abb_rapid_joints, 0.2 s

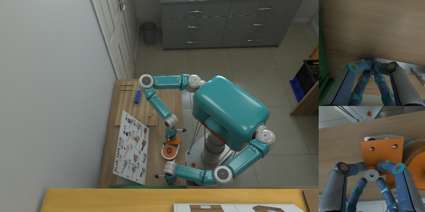R joints 95 59 -98 132 88 -67 96, 326 -187 77, -1 0 -100, 100 -9 -1, 30, tips 0 -22 123, 21 0 123, 0 22 123, -22 0 123. L joints 86 17 -84 60 -90 77 -18, 523 21 25, 0 0 -100, 20 -98 0, 1, tips 0 8 123, 8 0 123, 0 -6 123, -6 0 123. Torso joints 406. Camera 773 310 1476, -33 -44 -83, -75 66 -5
T_ROB_R: MoveAbsJ [94.6,59.4,-97.9,132.2,87.6,-67.1,95.8], vmax, fine, tool0;
T_ROB_R: g_MoveTo 30.5;
T_ROB_R: Set_thumb [0.0,-22.3,123.3];
T_ROB_R: Set_index [21.2,0.0,123.2];
T_ROB_R: Set_middle [0.0,21.6,123.3];
T_ROB_R: Set_ring [-22.3,0.0,123.1];
T_ROB_L: MoveAbsJ [86.0,16.5,-83.8,60.5,-90.1,77.5,-18.1], vmax, fine, tool0;
T_ROB_L: g_MoveTo 0.7;
T_ROB_L: Set_thumb [0.0,8.1,122.7];
T_ROB_L: Set_index [8.1,0.0,123.2];
T_ROB_L: Set_middle [0.0,-6.0,122.8];
T_ROB_L: Set_ring [-6.0,0.0,122.9];
Set_torso [406.4];

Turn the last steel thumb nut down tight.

T_ROB_R: MoveAbsJ [94.8,59.2,-98.0,132.2,87.7,-67.2,66.1], vmax, fine, tool0;
T_ROB_R: g_MoveTo 31.4;
T_ROB_R: Set_thumb [0.0,-21.6,123.2];
T_ROB_R: Set_index [21.7,0.0,123.2];
T_ROB_R: Set_middle [0.0,22.0,123.3];
T_ROB_L: g_MoveTo 0.0;
T_ROB_L: Set_thumb [0.0,-3.1,116.8];
T_ROB_L: Set_index [-7.9,-4.0,113.3];
T_ROB_L: Set_middle [-3.0,6.3,115.6];
T_ROB_L: Set_ring [6.0,-3.0,115.9];
